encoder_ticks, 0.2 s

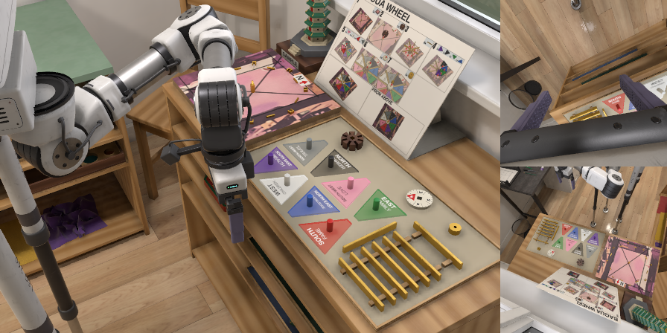R joints -33 101 69 130 68 98 80, 520 -190 228, 0 0 -100, 0 100 0, 110. Torso joints 603. Base. Camera 408 -900 939, 16 74 -65, 97 -25 -4
1671,3198,2835,3523,2823,3167,2956,110,603,0,0,2048

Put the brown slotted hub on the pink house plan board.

1672,3198,2836,3523,2823,3167,2956,110,603,43,-15,2059
